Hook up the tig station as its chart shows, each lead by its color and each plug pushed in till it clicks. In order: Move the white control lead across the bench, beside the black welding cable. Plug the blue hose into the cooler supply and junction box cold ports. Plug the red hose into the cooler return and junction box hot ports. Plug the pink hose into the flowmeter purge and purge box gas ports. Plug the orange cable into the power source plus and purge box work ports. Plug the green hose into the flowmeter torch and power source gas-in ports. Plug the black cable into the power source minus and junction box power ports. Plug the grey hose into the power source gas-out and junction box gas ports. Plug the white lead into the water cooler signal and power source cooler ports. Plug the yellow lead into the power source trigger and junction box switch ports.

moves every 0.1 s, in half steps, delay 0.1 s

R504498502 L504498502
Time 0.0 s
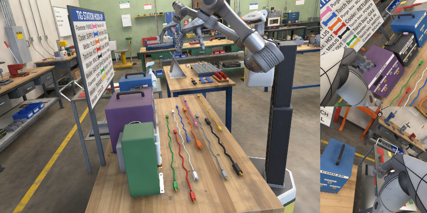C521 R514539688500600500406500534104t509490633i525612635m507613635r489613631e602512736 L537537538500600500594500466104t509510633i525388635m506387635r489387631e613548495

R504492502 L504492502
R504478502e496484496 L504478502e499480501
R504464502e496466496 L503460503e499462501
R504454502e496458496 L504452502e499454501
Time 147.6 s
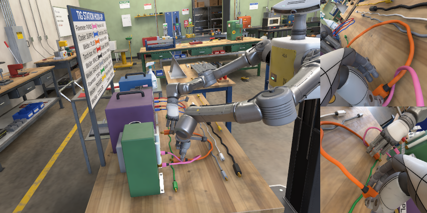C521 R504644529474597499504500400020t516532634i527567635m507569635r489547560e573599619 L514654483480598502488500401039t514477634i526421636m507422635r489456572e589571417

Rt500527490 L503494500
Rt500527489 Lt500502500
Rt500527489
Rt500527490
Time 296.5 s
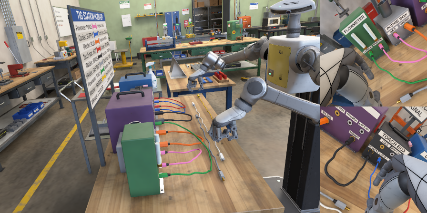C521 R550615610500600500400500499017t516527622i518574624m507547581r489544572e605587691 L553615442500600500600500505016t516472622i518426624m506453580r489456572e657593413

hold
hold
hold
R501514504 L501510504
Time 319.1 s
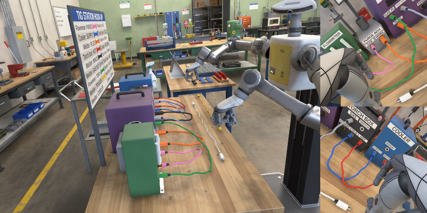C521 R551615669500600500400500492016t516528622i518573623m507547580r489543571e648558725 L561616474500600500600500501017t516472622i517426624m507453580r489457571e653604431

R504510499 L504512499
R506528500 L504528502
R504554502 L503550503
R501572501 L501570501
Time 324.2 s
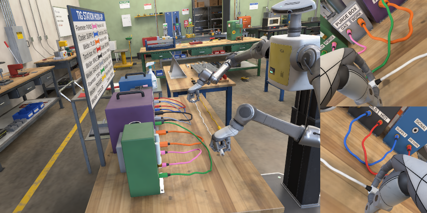C521 R552654661500600500400500492004t517536622i520565622m507548568r489546560e646590719 L560654483500600500600500499004t517464622i519435622m507452568r489453560e662625444

R499484499500494500500t502518492 L499484501500504500500t501482492
R496468496500490500500t502518492 L497468503499510501500t501482492
R493448493501482501500t502518492 L493448504499518501500t501482492
R490430490501476504500t502518492 L488430508499526501500t501482492
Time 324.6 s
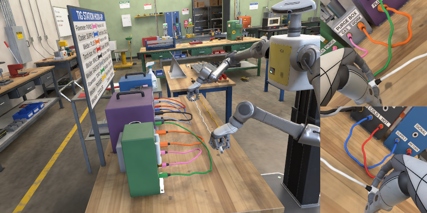C521 R551648660500600501401500484004t517537622i520565622m507548568r489546560e644585720 L559648484499600499600501492004t517464622i519435622m507452568r489453560e659621441

R485412487501470504500t502518492 L486414511497530503500t501482492
R485404484503466503500t502518492 L484404512497534503500t501482493
R485402484503466503500t502518493 L481402515497536503500t501482493
R484408482501466504500t502518493 L481408518499536501500t501482493
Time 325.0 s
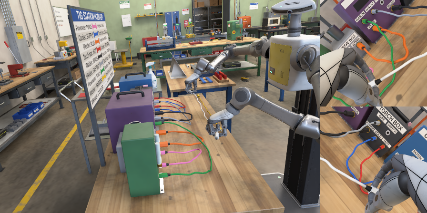C521 R547631658497600502407498464003t517537622i520565622m507548568r489546560e642573722 L555631486497600497596502471004t517464622i519435622m507452568r489453560e653612436

R484420482501464504500t502518493 L481420526500536503500t501482492
R482438481503464503500t502518492 L480436538500536503500t501482492
R481456477503466503500t502518492 L477456549497536503500t501482492
R480470475501466504500t502518492 L476470556497536503500t501482492
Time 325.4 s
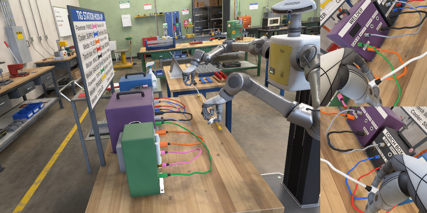C521 R543615653493600503421496438003t517537622i520565622m507548568r489546560e636561721 L550615495494600496583503444004t517464622i519435622m507452568r489453560e639599434

R480478475501464504500t502518493 L475478561500536503500t501482492
R482480475503464503500t502518493 L475480564500536503500t501482492
R482482475503466503500t502518492 L475482564497536503500t501482493
R481482474503466506500t502518492 L477482563497536503500t501482493
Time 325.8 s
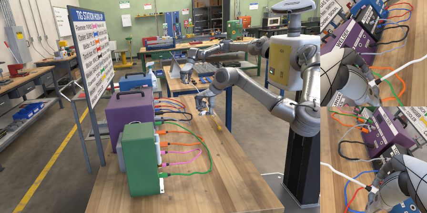C521 R538612648489599503441496420003t517537622i520565622m507548568r489546560e629561718 L544611509491600496564503423004t517464622i519435622m507452568r489453560e626596440

R481482474503466506500t502518492 L477482563498536504500t501482492
R481482474503466503500t502518493 L477482563498534504500t501482492
R481482471503466503500t502518493 L477482563498534504500t501482492
R481482471503466503500 L475482561498536504500t501482492
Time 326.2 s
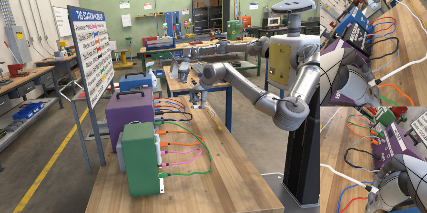C521 R533609643486599502461496408003t517537622i520565622m507548568r489546560e623563714 L539608521488599496545502411004t517464622i519435622m507452568r489453560e617594446

R481482474504466504500 L475482561497536503500t501482492
R482482475503466506500e457504469 L477482560497534503500t501482493i503514495
R485484478501470504500e460504469 L480484555500530503500t501482493
R489486480501476501500e464504471 L484486545500524503500t501481492i502515494e462492547
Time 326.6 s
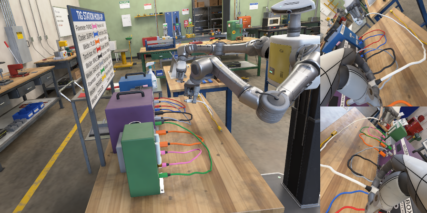C521 R528605637482598499488497401003t517537622i520565622m507548568r489546560e612564707 L533605536485599498517501401003t518463622i520435623m507452568r489453560e602588459

R493490484501484501500 L492490529499516501500t501481492i501517493
R496492490501490501500 L495492518500510503500t501481492
Lt501481492
L503498500500502500500t501481492i503517492
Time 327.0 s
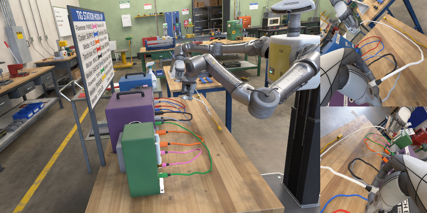C521 R526604635481598498497498400003t517537622i520565622m507548568r489546560e609564705 L531604541484599499508500400003t518463622i518435623m507452568r489453560e599587464

Lt501481492
Lt501481492
Lt501481492
Lt501481492 B501498500
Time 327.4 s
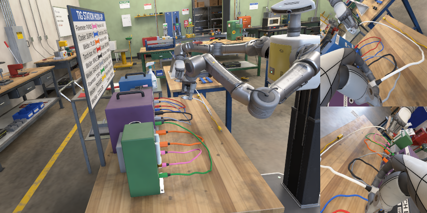C521 R526604635481598499497498400003t517537622i520565622m507548568r489546560e609564705 L531604541484599499508500400003t518463622i518435623m507452568r489453560e599587464

R501498499500498500500 Lt501481492 B504489500
Lt501481492 B509475499
R500500508500500500500 Lt501481492 B514462499
R498504516 Lt501481492 B518452499
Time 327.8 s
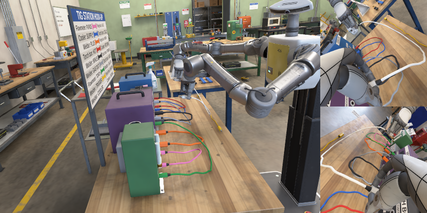C521 R524603640481598499497499400003t517537622i520565622m507548568r489546560e606565709 L528604546484599500508501400003t518463622i518435623m507452568r489453560e596587469

Lt501481492 B520448499
Lt501481492 B520449498
Lt501481492 B517455498
Lt501481492 B513466499
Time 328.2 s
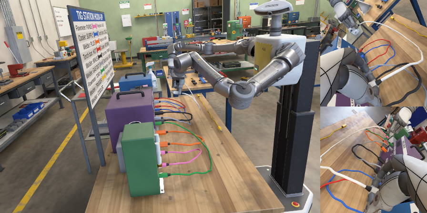C521 R514604665481598498496498400003t517537622i520565622m507548568r489546560e598564731 L518604572484599499507500400003t518463622i518435623m507452568r489453560e587587491

Lt501481492 B508480500
Lt501481492
Lt501481492
Lt500481492
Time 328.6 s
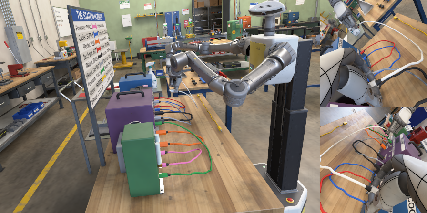C521 R512604671481598499497498400003t517537622i520565622m507548568r489546560e594564741 L515604577484599499507500400003t518463622i518435623m507452568r489453560e583587500

Rt503518492i501486494 Lt500481492i503517491
Lt500481492
Lt500481492
Lt500481492
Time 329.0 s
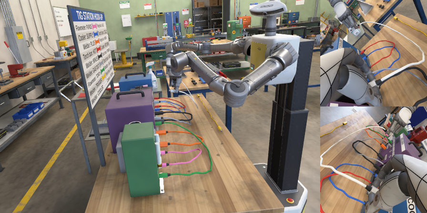C521 R511604672481598499496498400003t517537622i519565622m507548568r489546560e594564740 L515604578484599499507500400003t517463622i518435623m507452568r489453560e582587500

Lt500481492
Lt500481492
Lt500481492
Lt500481493
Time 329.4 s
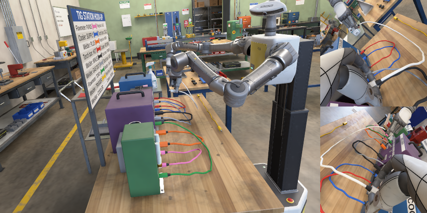C521 R511604671481598499496498400003t517537622i519565622m507548568r489546560e594564741 L515604577484599499507500400003t517463622i519435623m507452568r489453560e582587500

R499502499 L499502499t500481492
R492510497 L492510497t500481492
R479524495 L480524497t500481492
R465540495 L466540493t500481492
